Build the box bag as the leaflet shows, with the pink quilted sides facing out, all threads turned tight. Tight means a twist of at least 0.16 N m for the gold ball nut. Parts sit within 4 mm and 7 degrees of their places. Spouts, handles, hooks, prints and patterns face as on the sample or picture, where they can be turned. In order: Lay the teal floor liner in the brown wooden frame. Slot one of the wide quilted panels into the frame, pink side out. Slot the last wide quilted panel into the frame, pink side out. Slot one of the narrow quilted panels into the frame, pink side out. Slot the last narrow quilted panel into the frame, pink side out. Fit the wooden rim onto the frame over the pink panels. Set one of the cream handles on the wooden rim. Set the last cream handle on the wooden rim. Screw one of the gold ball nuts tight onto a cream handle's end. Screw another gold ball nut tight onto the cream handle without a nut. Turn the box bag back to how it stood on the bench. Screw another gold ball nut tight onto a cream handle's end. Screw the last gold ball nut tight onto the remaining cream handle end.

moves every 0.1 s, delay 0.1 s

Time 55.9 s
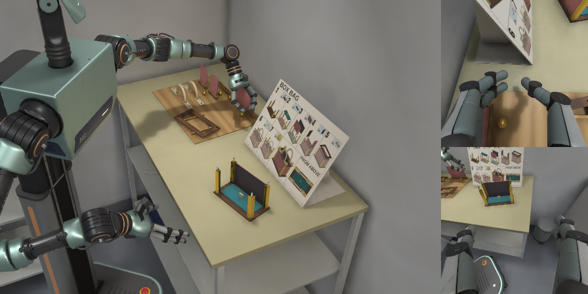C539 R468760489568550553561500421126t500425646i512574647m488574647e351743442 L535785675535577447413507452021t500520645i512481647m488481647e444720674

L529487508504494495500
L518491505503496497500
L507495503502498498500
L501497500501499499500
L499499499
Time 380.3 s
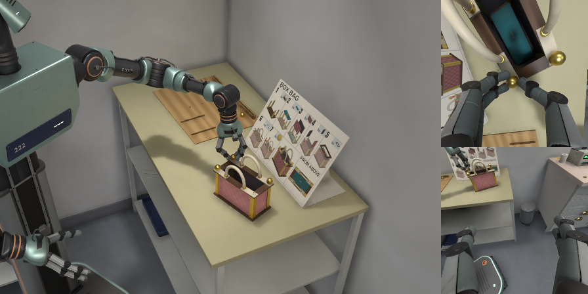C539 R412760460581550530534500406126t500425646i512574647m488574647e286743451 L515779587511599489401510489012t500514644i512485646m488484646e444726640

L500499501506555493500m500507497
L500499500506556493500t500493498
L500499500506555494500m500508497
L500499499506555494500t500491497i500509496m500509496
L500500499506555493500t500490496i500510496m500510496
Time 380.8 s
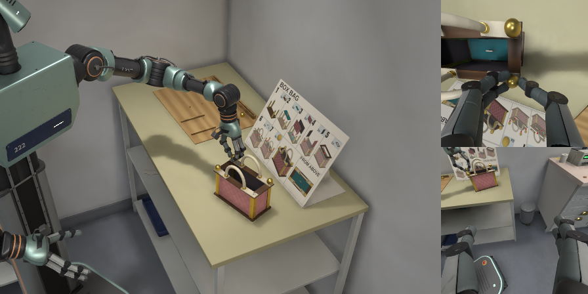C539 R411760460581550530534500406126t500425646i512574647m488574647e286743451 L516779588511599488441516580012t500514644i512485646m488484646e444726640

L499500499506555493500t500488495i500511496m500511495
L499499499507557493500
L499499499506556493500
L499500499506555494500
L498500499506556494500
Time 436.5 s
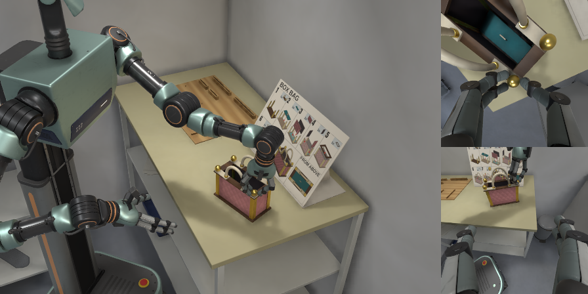C539 R459760498571550549556500417126t500425646i512574647m488574647e340743458 L533779542487598513599513501019t500519645i512482646m488482646e473721577

L499496503508444493500t500501500i500498500m500499500
L498498503507445493500t500501500
L499497502507444492500t500502501m500499501
L499497502507445492500m500499501
L498497502508445493500
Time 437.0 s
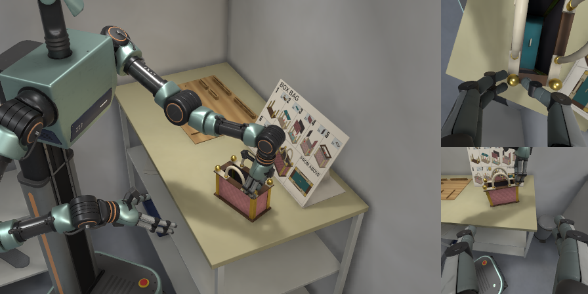C539 R459760498571550549556500417126t500425646i512574647m488574647e340743458 L534778542487598513550495587023t500521645i512480646m488481647e473721577

L497498502508445493500m500499500
L498498502507445492500
L498499502507445492500
L498498501507445493500
L498498501507444493500
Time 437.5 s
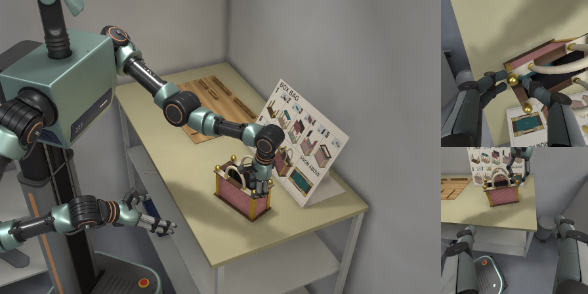C539 R459760498571550549556500417126t500425646i512574647m488574647e340743458 L533777542487598513461482590024t500521646i512480646m488480647e473722577

L498499501507445492500
L498499501508445492500
L498499500508445493500
L499499500507444493500
L499499501507444492500
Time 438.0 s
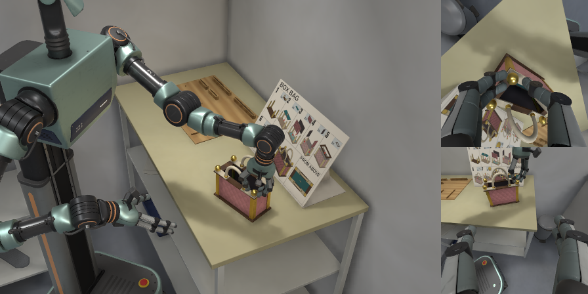C539 R459760498571550549556500417126t500425646i512574647m488574647e340743458 L532777542486598514402485510024t500521646i512480646m488480647e473721577

L500499501507445492500
L499500501507445492500
L499500501508444492500
L499501501508444493500
L500500501507445493500
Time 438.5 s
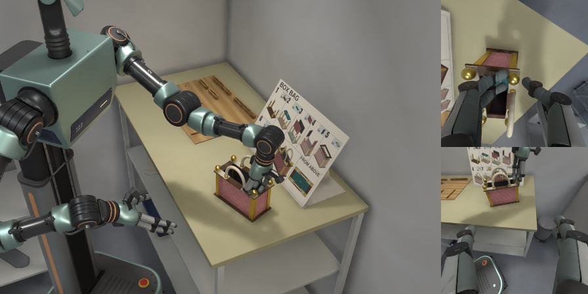C539 R459760498571550549556500417126t500425646i512574647m488574647e340743458 L533778541487598514448505415024t500521646i512480646m488480647e473720576

L500501501507444492500
L500501501507445492500
L500501502507445492500t500495500i500504500m500504500
L500501503506445492500i500505500m500505500
L499501503504448492500t500495500m500505500
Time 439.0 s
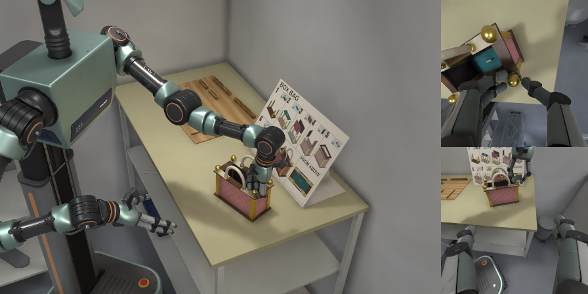C539 R459760498571550549556500417126t500425646i512574647m488574647e340743458 L533779541487598513537517409020t500519646i512482646m488481647e473720577

L499500502502466494500i500501500m500501500
L499499502501487498500t500493497i500505498m500505498
Lt500487494i500509496m500509496
L499499502500500500500t500486494i500510496m500510496
Lt500491496i500506498m500506498
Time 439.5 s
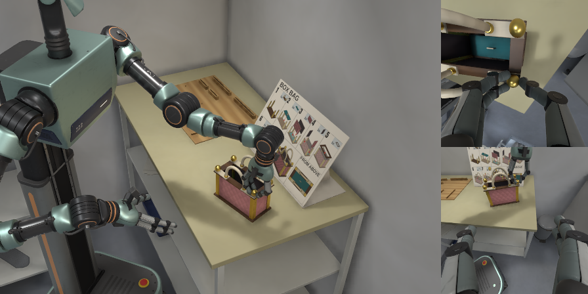C539 R459760498571550549556501417126t500425646i512574647m488574647e340743458 L534779542489599511571516431012t500515645i512486646m488485646e472723577

Lt500490496i500507498m500507498
hold
hold
L498499501497523502500
L498499501495546505500
L498499501494555506500
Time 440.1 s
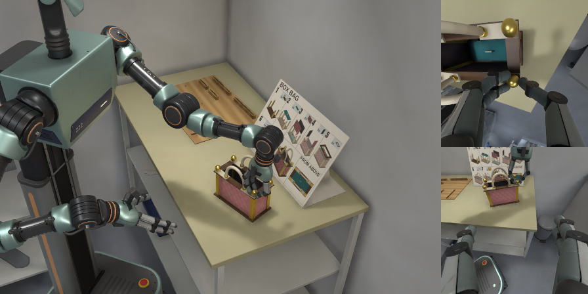C539 R459760498571550549556500417126t500425646i512574647m488574647e340743458 L533779542489599511553515417012t500515645i512486646m488486646e472724577

L498499502494555506500
L498499502493555506500t500488495i500509497m500508497
L498499502493556506500t500491496i500506498m500505498
L498499502493556506500
L498499502494555506500t500491497
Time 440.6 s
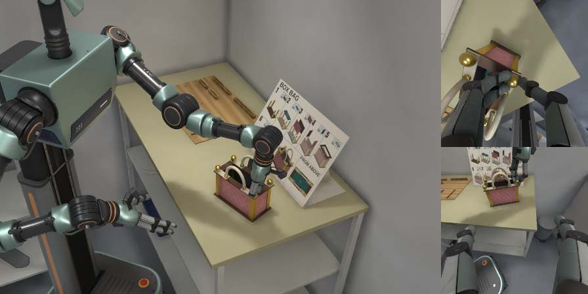C539 R459760498571550549556500417126t500425646i512574647m488574647e340743458 L533779541489599511447503415012t500515645i512486645m488486646e471724577

L498499503494556506500
L499499503493556507500t500490496
L499499503493555507500t500488495m500505498
L499499503494555506500i500506498m500506498
L499499503494555506500t500491496i500504499m500503499
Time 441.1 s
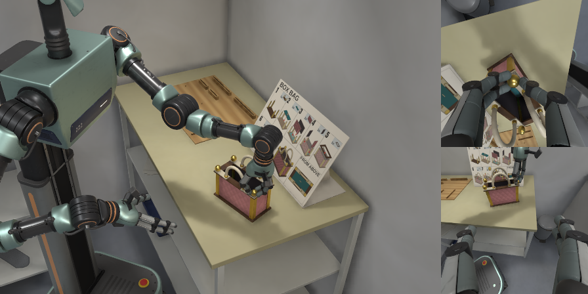C539 R459760498571550549556500417126t500425646i512574647m488574647e340743458 L533779542489599511401490492012t500515645i512487645m488487645e471725577

L499499503494556506500
L499499503493556507500t500490496i500505499m500504499
L500500502494556507500t500489495i500506498m500505499
L500500502494556506500t500488495i500507498m500506499
L500500502494556506500
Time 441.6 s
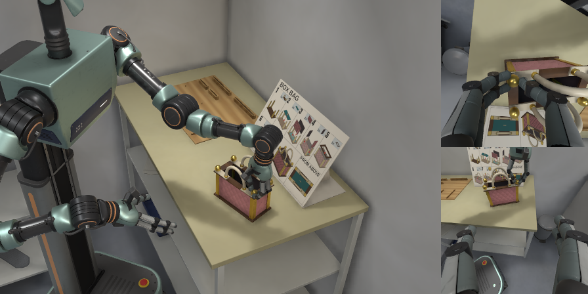C539 R459760498571550549556500417126t500425646i512574647m488574647e340743459 L533779542489599511445485582011t500515645i512486646m488487645e471725578

L500500502494556507500m500505499
L500500502494556507500
L500500502493555506500t500490496i500506498m500504499
L500500501493555506500t500491496
L500500501494556506500i500506498m500503499
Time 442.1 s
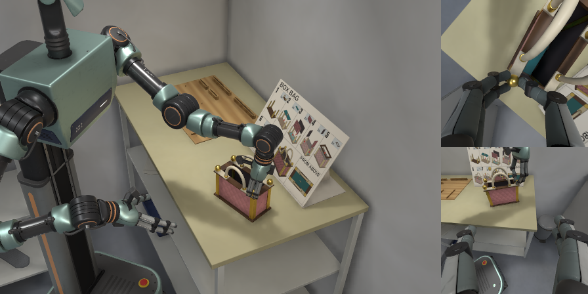C539 R459760498571550549556500417126t500425646i512574647m488574647e340743459 L533779542489599510544495590011t500514645i512486646m488486646e471725578

L500500501494555506500t500492497
L499501500494556506500m500504499
L499500500494556506500t500494498i500505498m500504499
L498500500494556506500t500498499i500502499m500501499
L498500501494553506500t500501500i500499500m500499500
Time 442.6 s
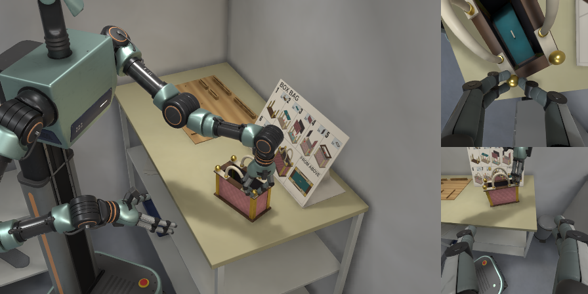C539 R459760498571550549556500417126t500425646i512574647m488574647e340743458 L534779542489599511599510509011t500514645i512486646m488485646e472724577

L498500501496533504500t500502500i500498500m500498500
L498499502499509501500t500503500i500497500m500497500
L499498502503481498500t500503500i500496500m500496500
L499497502505460496500t500503500i500497500m500497500
L499497502504450494500m500499500
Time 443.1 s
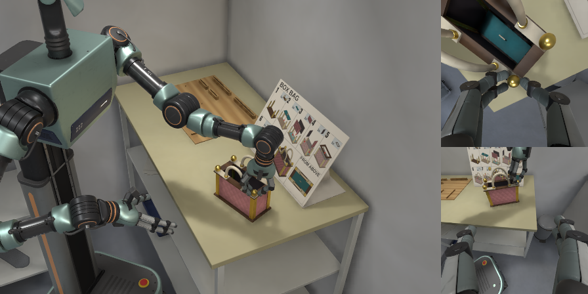C539 R459760498571550549556500417126t500425646i512574647m488574647e340743458 L534779542489599512599512490019t500518645i512482646m488482646e472724577

L499497503502450493500t500502500i500499500
L498497503502450492500i500499500m500499500
L498497503502449493500m500499501
L498497502501449493500t500501501
L498497502500448494500
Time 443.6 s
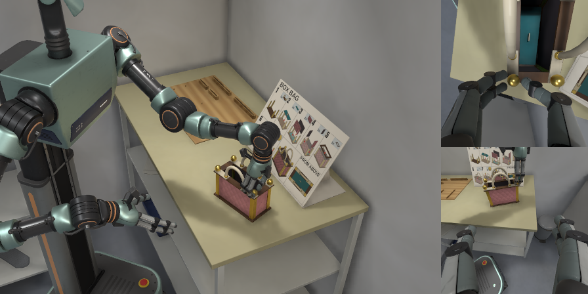C539 R459760498571550549556500417126t500425646i512574647m488574647e340743458 L533778542493600507567500574023t500520645i512480646m488480646e469729578

L497499502499449495500
L498500502499448495500
L498501502498448495500
L498501502498453496500
L499500502498470498500
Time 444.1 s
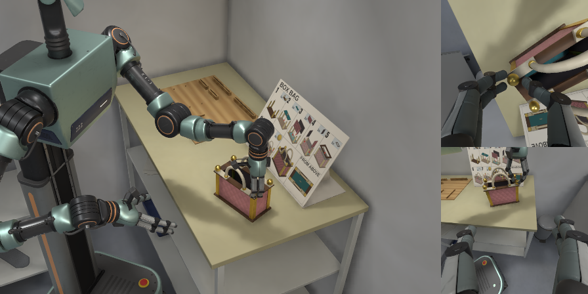C539 R459760498571550549556500417126t500425646i512574647m488574647e340743458 L533778543500600500471500596024t500521646i512480647m488480647e464736580

L499499501499489500500
L499500501500498500500
Lt500495500i500504500m500505500
Lt500494500i500505500
Lt500494500m500506500
